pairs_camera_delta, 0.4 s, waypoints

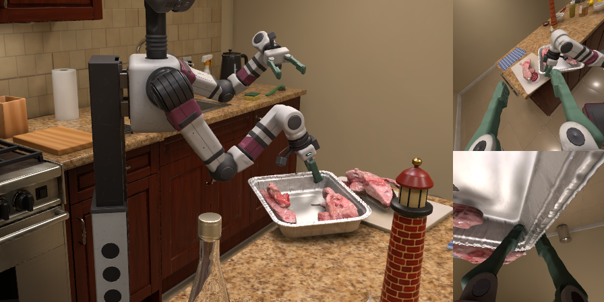R 272 74 1607, 43 78 45, -23 -39 89, 20. L 215 -268 1768, 39 61 -70, -92 23 -32, 77. Camera 590, 2 -96 -29

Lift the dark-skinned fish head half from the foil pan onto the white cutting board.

R: position x=-3 y=+1 z=-3 rotation rx=+0.1 ry=+0.1 rz=+0.0 grip=-20 | L: position x=-1 y=+0 z=+1 rotation rx=-0.3 ry=+0.1 rz=+0.2
